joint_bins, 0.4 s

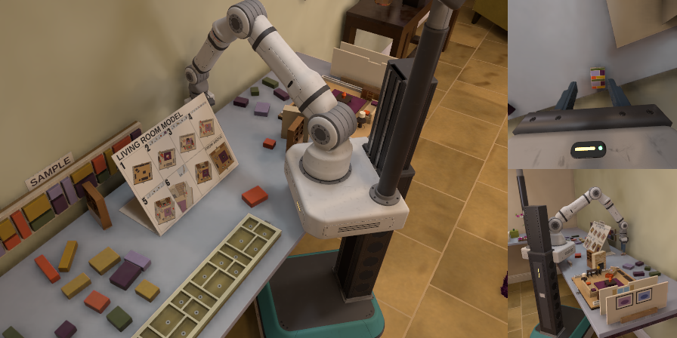R joints 52 52 93 0 36 8, 417 -456 40, -1 1 -100, 87 50 0, 55. Torso joints 572. Base. Camera 475 976 1102, -14 -72 -68, -98 17 1

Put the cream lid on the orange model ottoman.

125 131 125 128 128 131 128 128 128 128 128
